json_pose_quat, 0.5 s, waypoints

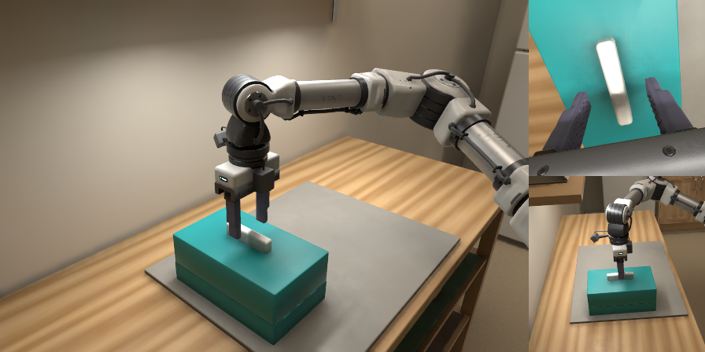R 698 186 1018, 0 0 -100, 8 -100 0, 58. Base. Camera 229 606 1413, 64 -63 -43, -69 -72 1
{"arm": {"position": [0.698, 0.186, 1.018], "rotation": [0.001, 0.999, 0.042, -0.001], "gripper": 0.058}, "base": [0.000, 0.000, 0.000]}

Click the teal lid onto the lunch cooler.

{"arm": {"position": [0.645, 0.164, 1.074], "gripper": 0.077}}
